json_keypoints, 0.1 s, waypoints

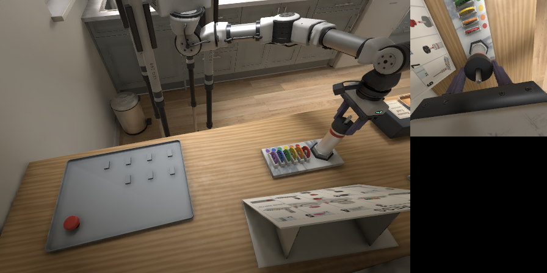R 804 284 1064, 0 0 -100, -94 34 0, 58. Base. Camera 979 -298 1533, -56 27 -78, 45 89 -1
{"arm": {"points": [803.8, 284.0, 1184.4, 840.8, 271.2, 1064.5, 767.4, 297.5, 1064.4]}, "base": [0.0, 0.0, 0.000]}

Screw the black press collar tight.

{"arm": {"points": [804.2, 284.6, 1184.6, 821.9, 252.5, 1064.6, 786.1, 316.5, 1064.6]}, "base": [-0.4, 0.0, 0.000]}
